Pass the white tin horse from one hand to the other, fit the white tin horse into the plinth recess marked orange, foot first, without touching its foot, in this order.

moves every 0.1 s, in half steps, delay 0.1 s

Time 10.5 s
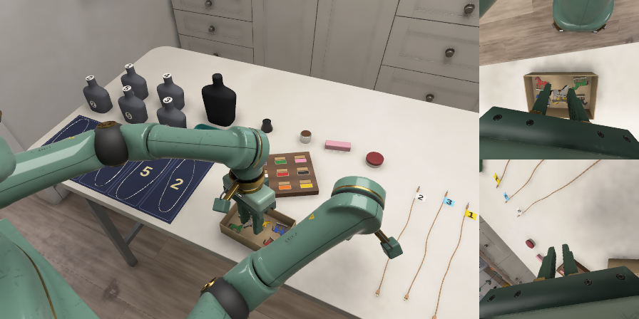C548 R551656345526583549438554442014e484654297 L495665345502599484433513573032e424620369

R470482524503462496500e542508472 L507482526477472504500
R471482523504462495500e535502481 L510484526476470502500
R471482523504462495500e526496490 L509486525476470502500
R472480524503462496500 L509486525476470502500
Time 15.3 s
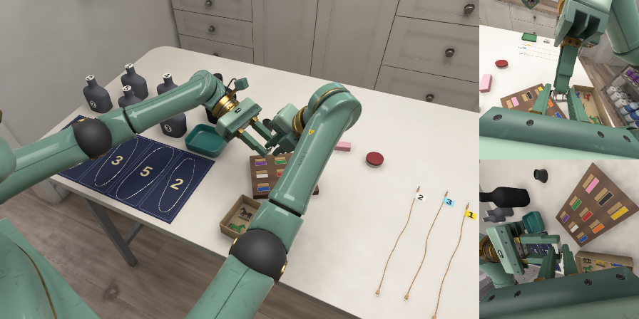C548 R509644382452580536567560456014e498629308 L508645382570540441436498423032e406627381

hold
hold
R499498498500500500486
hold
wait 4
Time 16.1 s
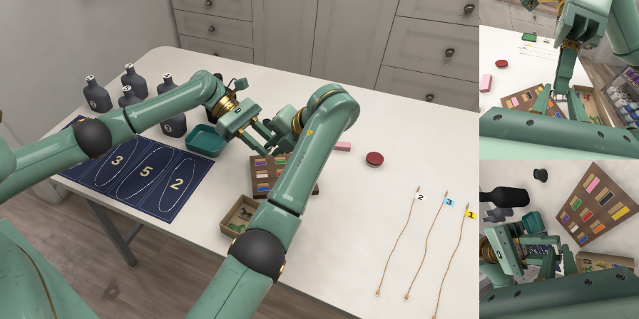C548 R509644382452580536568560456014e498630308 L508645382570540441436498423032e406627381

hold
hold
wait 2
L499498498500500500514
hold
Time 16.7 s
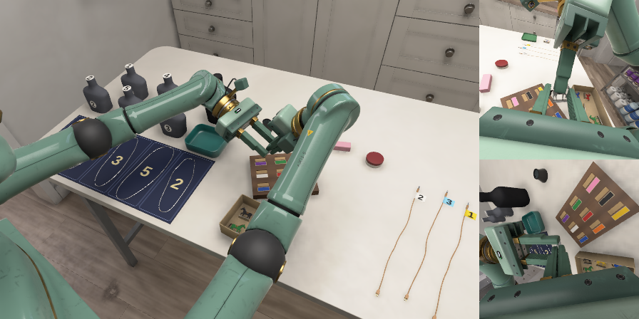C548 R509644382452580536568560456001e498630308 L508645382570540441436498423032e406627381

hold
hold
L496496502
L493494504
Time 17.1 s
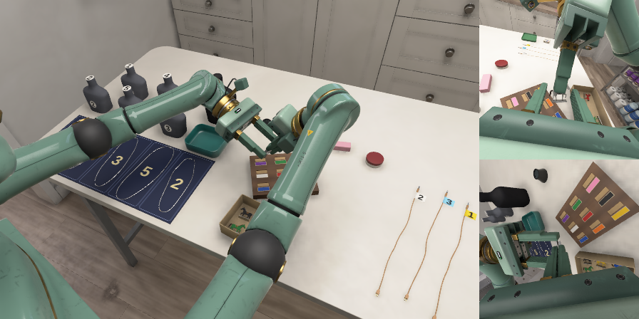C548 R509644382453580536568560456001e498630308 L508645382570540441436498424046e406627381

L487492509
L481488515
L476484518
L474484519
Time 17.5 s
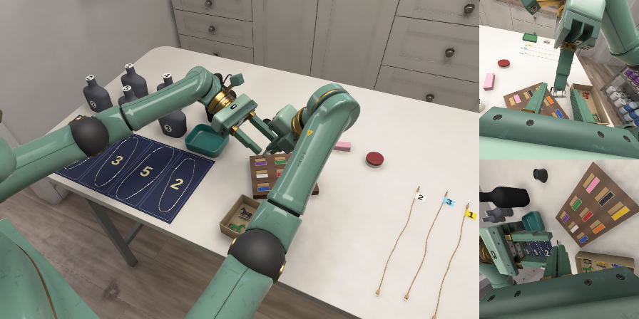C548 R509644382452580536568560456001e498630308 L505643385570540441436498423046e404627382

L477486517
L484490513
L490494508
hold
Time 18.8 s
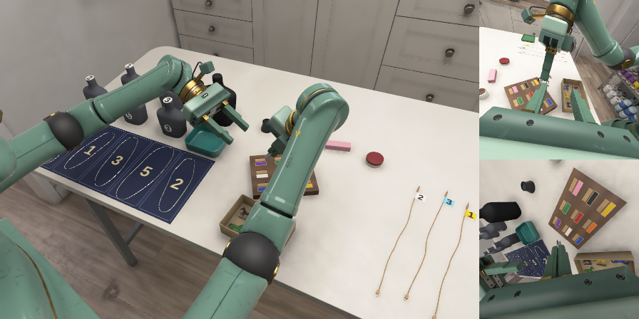C548 R510647382466587536562549439001e495632308 L488634385570540441436499423046e385628389

R507516496483532486500 L428464478
R510516497483532486500 L445470483
R510516497482532485500 L464480488
R510516497484532484500 L481488495
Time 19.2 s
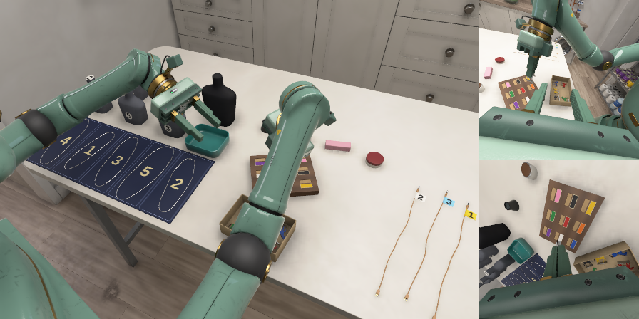C548 R512651381483594530550534421001e492633309 L474627380570540441436499423046e370627391

R510516497484530484500e499496503
R510518497482530485500e505490502
R510518497482532485500e499486507
R508516498485532485500
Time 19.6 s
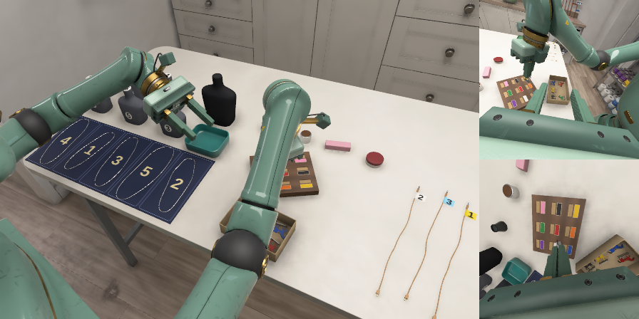C548 R515655381500598520533518408001e491632310 L471625380570540441436499423046e368626391

R508516498485532485500
R507520496486528487500
R505524497487524489500
R504530498491516491500e499490503
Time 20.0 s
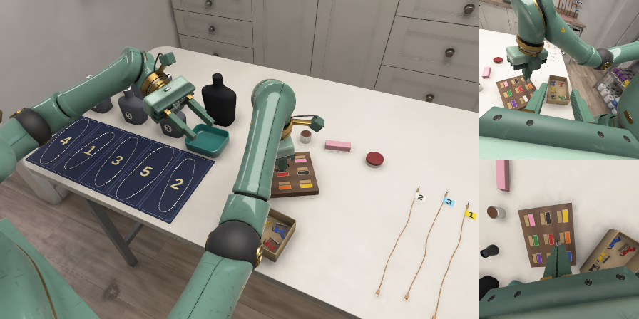C548 R516659381513599507513505401001e488629312 L471625380570540441436499423046e368626391

R502534499495510496500
R504532498499504498500 L499500498
R500522500
R497510499
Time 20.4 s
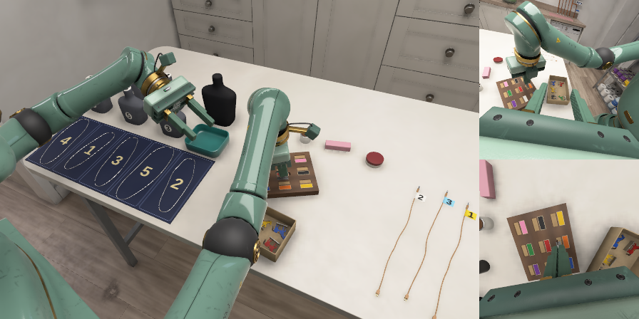C548 R517666380518598501504500400001e488628312 L471625380570540441436499423046e368626391

hold
R499500498
hold
hold
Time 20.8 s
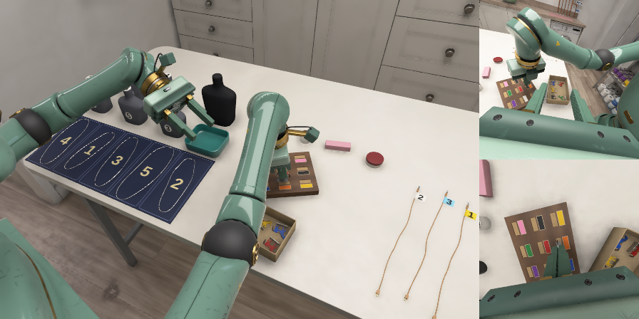C548 R517667380518598501504500400001e487629312 L471625380570540441436499423046e368626391

hold
R502500499
R502502499499500498500
R504506498
R504506500
R504506500
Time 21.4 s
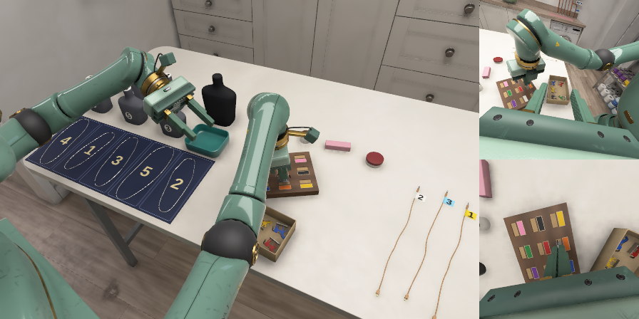C548 R517668380519598501504500400001e487629312 L471625380570540441436499423046e368626391

R502502499
R501502497499500498500
hold
hold
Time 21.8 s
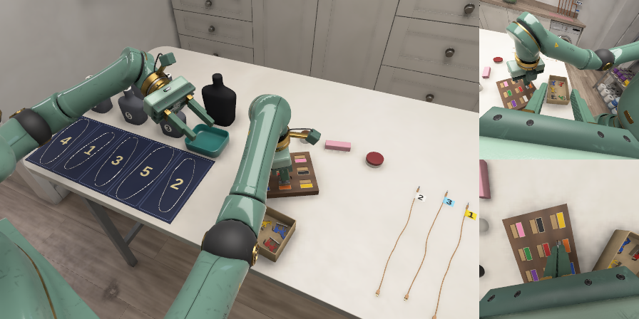C548 R518669380519598500504499400001e487629312 L471625380570540441436499423046e368626391

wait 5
R500500500
R500502500
R499502498
R499502498
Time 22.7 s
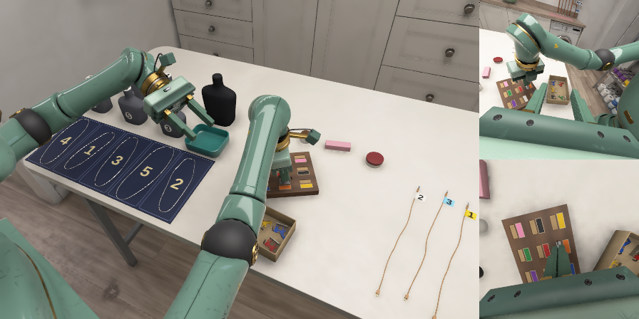C548 R518670380519598500504499400001e487629312 L471625380570540441436499423046e368626391

R499502498
hold
R500502500
hold
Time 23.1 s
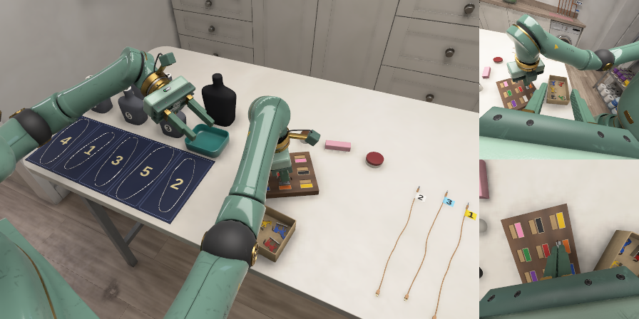C548 R518670380519598500504499400001e487629312 L471625380570540441436499423046e368626391

hold
hold
R499502498500500500521
hold
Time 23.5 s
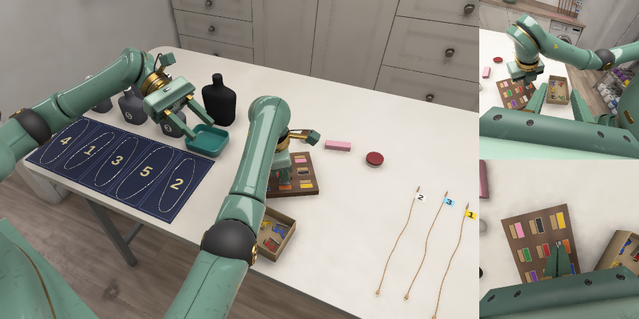C548 R518670380519598500504499400001e487629312 L471625380570540441436499423046e368626391

hold
hold
R499494498
R499490498
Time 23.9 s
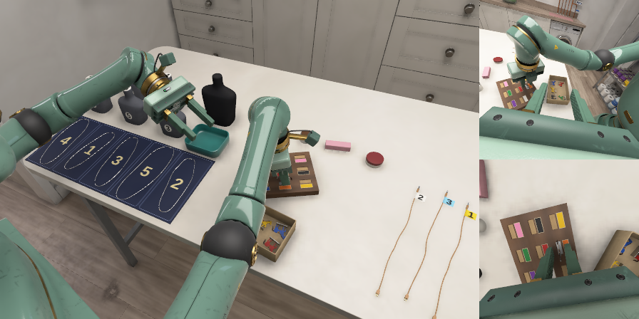C548 R518671380519598500504499400022e487629312 L471625380570540441436499423046e368626391

R497480499
R495468498
R493456499
R493444499
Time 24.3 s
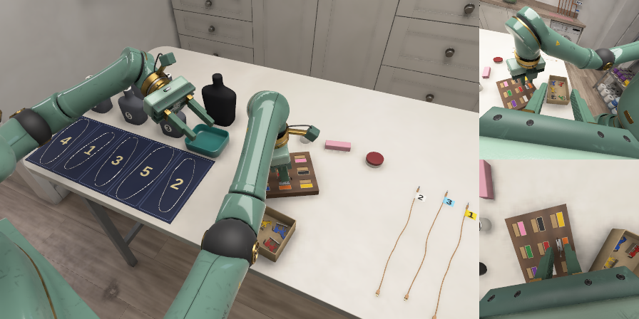C548 R517666380519598500504499400022e487628312 L471625380570540441436499423046e368626391

R493436499
R495434498
R496442497
R499456498
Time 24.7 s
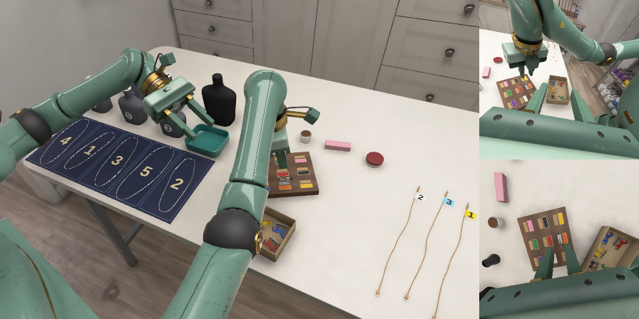C548 R516653381519598500504499400022e489623314 L471625380570540441436499423046e368626391

R499474498e512480500
Re509490500
hold
hold
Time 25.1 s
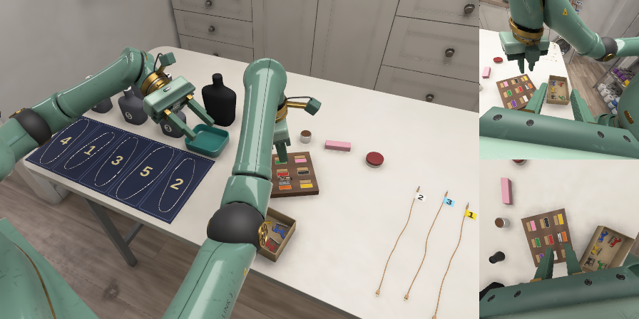C548 R516648380519598500504499400022e491619314 L471625380570540441436499423046e368626391

hold
hold
hold
hold
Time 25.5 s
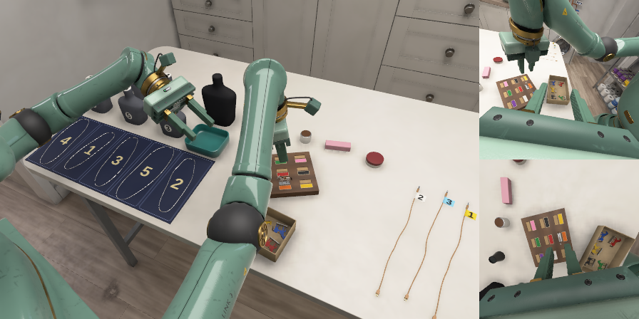C548 R516648380519598500504499400022e491619314 L471625380570540441436499423046e368626391

hold
hold
hold
hold
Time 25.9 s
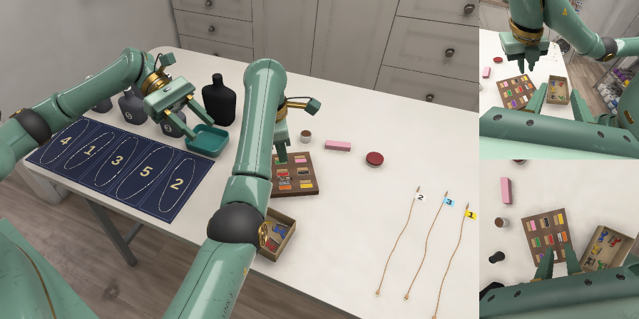C548 R516648380519598500504499400022e491619314 L471625380570540441436499423046e368626391

done
